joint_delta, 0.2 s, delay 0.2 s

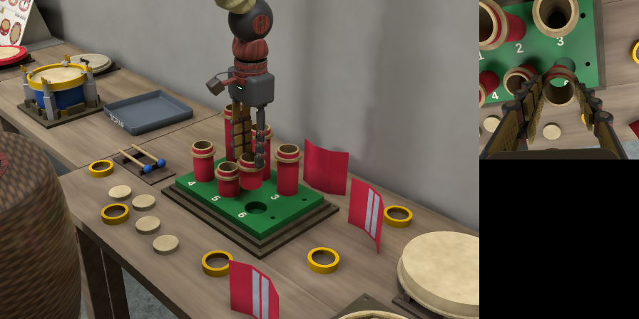R joints 6 20 37 90 0 34 -8, 577 -57 174, -1 1 -100, 2 -100 -1, 46. Torso joints 409. Base. Camera 12 -890 732, 47 73 -50, 83 -55 -2

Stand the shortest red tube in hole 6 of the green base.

R511542518479491456501496 B500500500
